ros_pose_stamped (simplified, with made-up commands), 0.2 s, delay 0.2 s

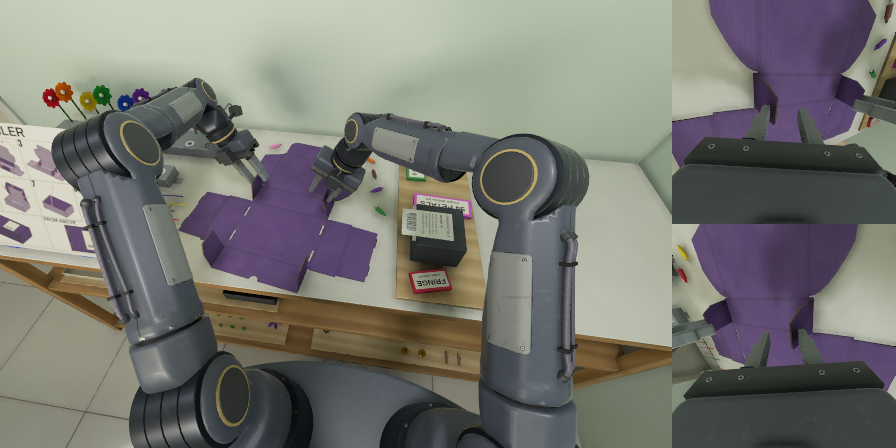R 553 138 841, 6 44 -90, -11 -89 -44, 40. L 575 316 841, -5 -44 -90, -11 -89 44, 40. Base. Camera 47 14 1404, 59 10 -80, 17 -98 0
right_pose: {position: {x: 0.5529, y: 0.1385, z: 0.8406}, orientation: {x: -0.972, y: 0.061, z: -0.015, w: 0.228}}
right_gripper: {position: 0.0402}
left_pose: {position: {x: 0.5747, y: 0.3161, z: 0.8408}, orientation: {x: 0.972, y: -0.060, z: -0.014, w: 0.228}}
left_gripper: {position: 0.0395}
base: {forward: 0.0000, left: 0.0000, turn_left: 0.000}

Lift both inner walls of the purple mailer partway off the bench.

right_pose: {position: {x: 0.5072, y: 0.1025, z: 0.8698}, orientation: {x: -0.990, y: 0.062, z: -0.009, w: 0.130}}
right_gripper: {position: 0.0871}
left_pose: {position: {x: 0.5403, y: 0.3630, z: 0.8698}, orientation: {x: 0.990, y: -0.061, z: -0.007, w: 0.131}}
left_gripper: {position: 0.0871}
base: {forward: 0.0000, left: 0.0002, turn_left: 0.000}
